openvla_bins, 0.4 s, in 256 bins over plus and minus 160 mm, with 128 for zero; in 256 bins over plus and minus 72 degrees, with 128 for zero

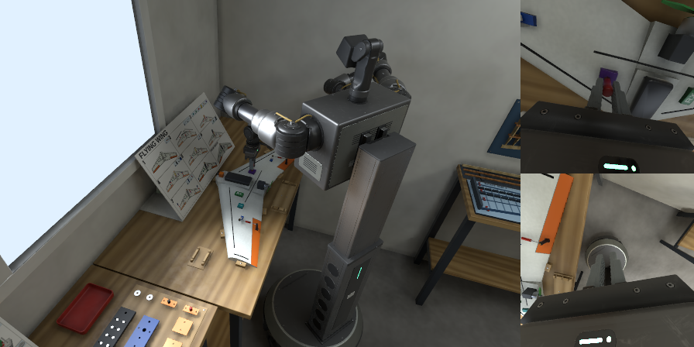R 348 -180 1770, -4 78 62, 97 -10 20, 12. L -41 -39 1726, -4 78 62, -30 59 -75, 16. Base. Camera 1116, 4 -78 -62

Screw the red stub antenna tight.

128 128 128 128 128 128 27 128 128 128 128 128 128 63 128 128 128
